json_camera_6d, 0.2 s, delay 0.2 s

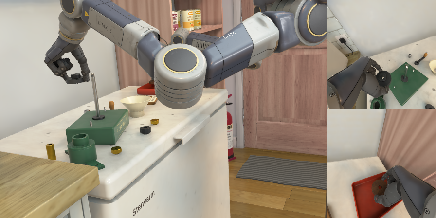R -38 -131 1599, -27 95 14, -33 -23 91, 30, tips 14 16 124, 14 77 125, 6 45 63, -10 43 56, -22 41 51. L -235 -85 939, 22 78 58, 92 3 -38, 30, tips 15 -16 124, 15 -77 126, 6 -45 63, -10 -43 56, -22 -41 51. Base. Camera 1208, -8 -96 -27
{"right": {"position": [-0.038, -0.131, 1.599], "rotation": [-0.903, -0.203, -0.379, -0.331, -0.234, 0.914], "gripper": 0.030, "thumb": [0.014, 0.016, 0.124], "index": [0.014, 0.077, 0.125], "middle": [0.006, 0.045, 0.063], "ring": [-0.010, 0.043, 0.056], "little": [-0.022, 0.041, 0.051]}, "left": {"position": [-0.235, -0.085, 0.939], "rotation": [0.315, -0.623, 0.716, 0.924, 0.028, -0.382], "gripper": 0.030, "thumb": [0.015, -0.016, 0.124], "index": [0.015, -0.077, 0.126], "middle": [0.006, -0.045, 0.063], "ring": [-0.010, -0.043, 0.056], "little": [-0.022, -0.041, 0.051]}, "base": [0.000, 0.000, 0.000]}

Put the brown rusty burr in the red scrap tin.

{"right": {"position": [-0.036, -0.102, 1.607], "rotation": [-0.902, -0.204, -0.380, -0.332, -0.234, 0.914], "gripper": 0.014, "thumb": [0.017, 0.045, 0.117], "index": [0.018, 0.048, 0.117], "middle": [0.006, 0.045, 0.063], "ring": [-0.010, 0.042, 0.056], "little": [-0.021, 0.041, 0.051]}, "left": {"position": [-0.235, -0.086, 0.939], "rotation": [0.315, -0.623, 0.716, 0.924, 0.028, -0.382], "gripper": 0.015, "thumb": [0.017, -0.038, 0.120], "index": [0.018, -0.055, 0.121], "middle": [0.006, -0.044, 0.063], "ring": [-0.010, -0.043, 0.056], "little": [-0.022, -0.041, 0.051]}, "base": [0.000, 0.000, 0.000]}
